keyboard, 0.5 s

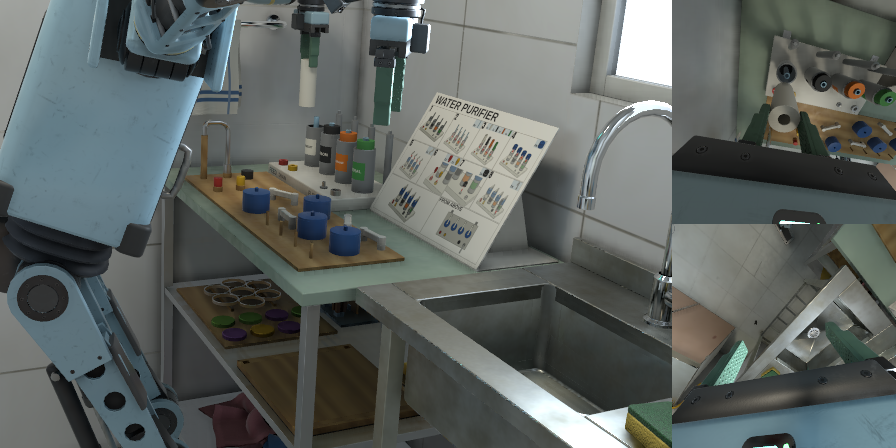R 81 190 1193, -1 100 0, 19 0 98, 110. L -51 252 2238, 1 100 0, 44 0 -90, 39. Base. Camera 543, 2 28 96, 100 -6 0

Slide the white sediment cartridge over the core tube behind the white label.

L> d1 f6 x38
